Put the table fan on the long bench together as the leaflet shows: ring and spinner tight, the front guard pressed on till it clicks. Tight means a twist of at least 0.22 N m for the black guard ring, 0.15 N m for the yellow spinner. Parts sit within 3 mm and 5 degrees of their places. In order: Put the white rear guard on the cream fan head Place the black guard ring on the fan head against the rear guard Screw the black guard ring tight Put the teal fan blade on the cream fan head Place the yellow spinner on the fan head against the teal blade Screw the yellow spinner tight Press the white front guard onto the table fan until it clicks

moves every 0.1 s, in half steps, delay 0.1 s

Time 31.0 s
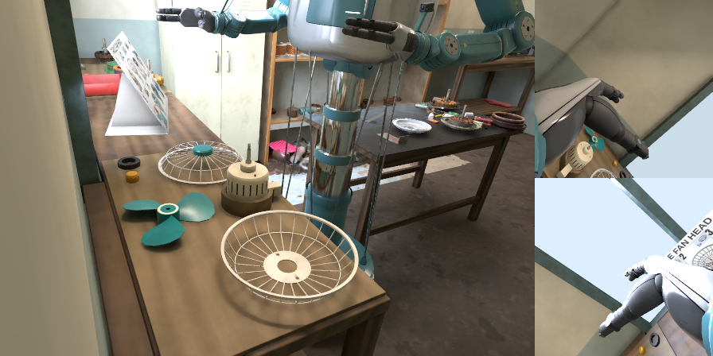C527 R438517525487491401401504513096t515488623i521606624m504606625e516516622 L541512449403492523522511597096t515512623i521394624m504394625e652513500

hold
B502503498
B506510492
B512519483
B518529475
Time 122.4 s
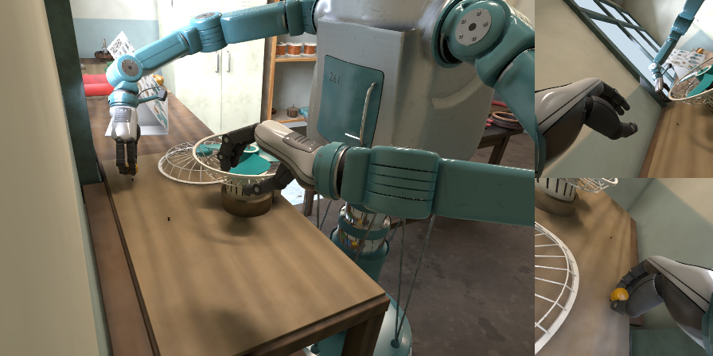C527 R423596445500600500514500401022t515527624i522564626m504565625e459527522 L493556366441572537561570462028t515475625i521432625m504431625e605542343

R500478500500492500500
R500454500500484500500
R498426500500474498500
R500410500499466496500
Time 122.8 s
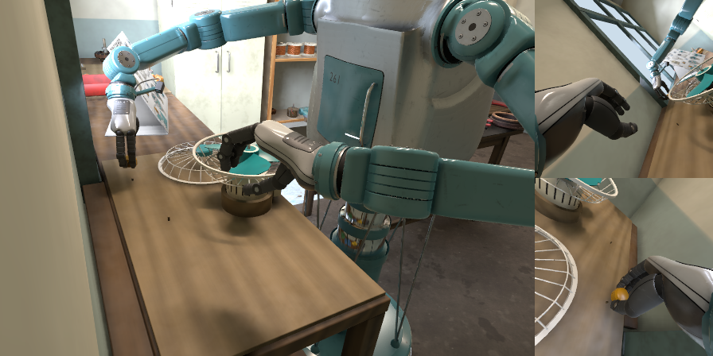C527 R423589445500600500522500402022t515527624i522564626m504565625e458525522 L493556366441572537561570462028t515475625i521432625m504431625e605542343

R506406499499464496500e492458477
R514414497500464498500e493458475
R527426495502464498500
R543440490502464498500
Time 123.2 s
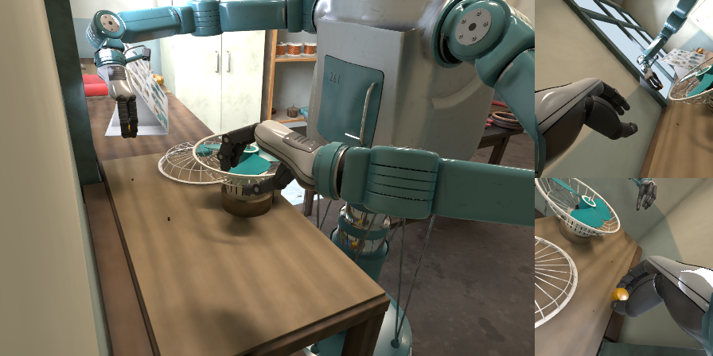C527 R425570445502600499546499411022t515527624i522564626m504565625e457517518 L493556366441572537561570462028t515475625i521432625m504431625e605542343

R562456486500464498500i499490497
R576472481500464498500
R588486479500466500500
R595494477500468500500e499494496
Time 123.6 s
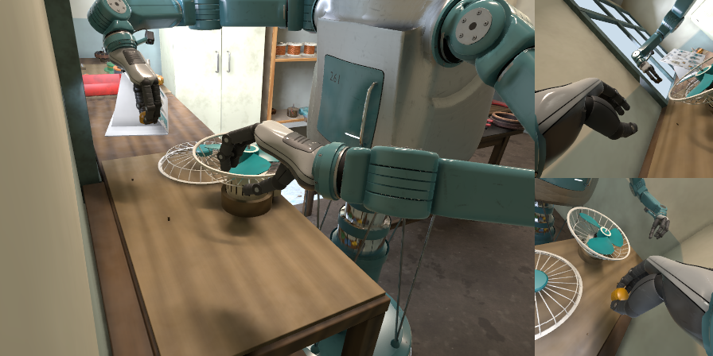C527 R439562441503600500568498426022t515527624i522564626m504565625e456514516 L493556366441572537561570462028t515475625i521432625m504431625e605542343

R597500477500468498500e500496492
R597500477502468498500e501500482
R597500477502468498500e501502475
R597500477500468500500e501502471
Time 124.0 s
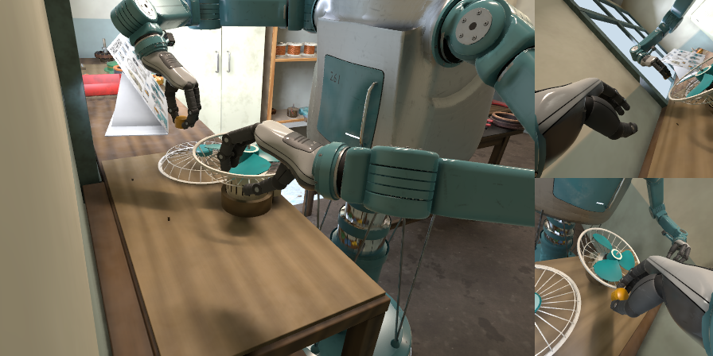C527 R460562436502600501583499444022t515527624i521564626m504565625e456513514 L493557366441572537561570462028t515475625i521432625m504431625e605542343

R597500477500468500500e503502463
R595500477500470498500e504502458
R590500479500472498500
R582500480500474498500
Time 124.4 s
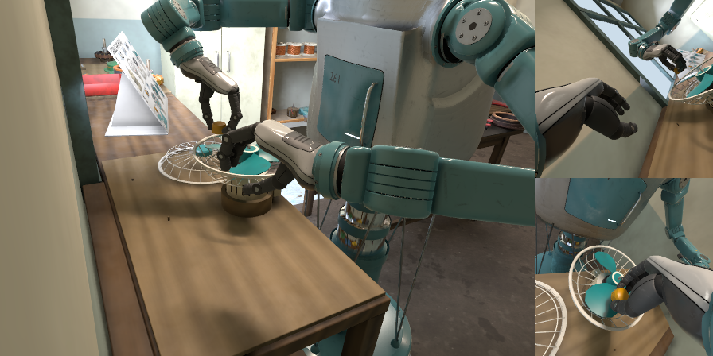C527 R480562431502600502593499464022t515527624i521564626m504565625e457513507 L493556366441572537561570462028t515475625i521432625m504431625e605542343

R566500483500478498500
R551500488500476500500
R527500495500452500500
R508500498500422500500e522498426
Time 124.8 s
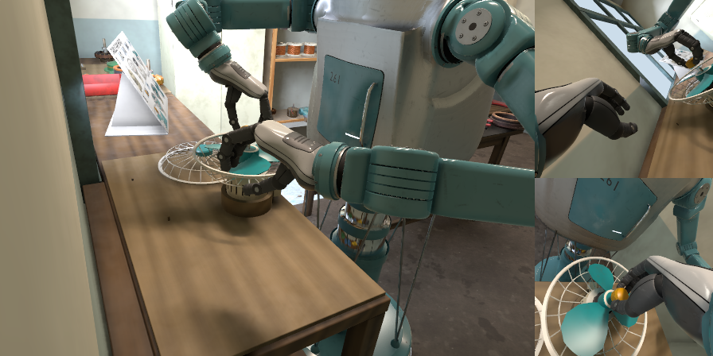C527 R493562428502600502599499483022t515527624i521564626m504565625e458514498 L493556366441572537561570462028t515475625i521432625m504431625e605542343

R500500498500406498500e531492417
R498500498500404500500
R498498498500404500500e539478425
R498500498500402502500e541460429
